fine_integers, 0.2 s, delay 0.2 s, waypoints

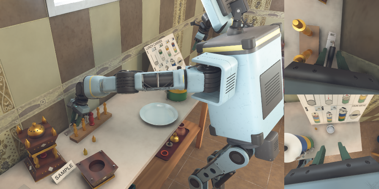R 448 -293 294, 36 -3 -93, 29 -95 14, 42. L 610 572 43, 12 34 -93, 99 3 14, 32. Base. Camera -364 1048 846, 60 -61 -52, -71 -70 0
44828,-29270,29407,29663,4791,5373,4169,61011,57195,4327,-20226,-21464,-5086,3225,0,0,0

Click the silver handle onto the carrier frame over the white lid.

44769,-29289,29477,29685,4834,5342,4170,61088,57143,4359,-20229,-21465,-5101,25,-2,-1,0
